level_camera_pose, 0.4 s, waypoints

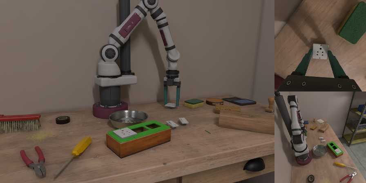R 182 276 1031, 0 100 0, 87 0 -49, 53. Camera 1185, 0 20 98, 100 0 0
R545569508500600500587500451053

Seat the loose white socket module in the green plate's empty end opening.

R544556504500600500593500463043
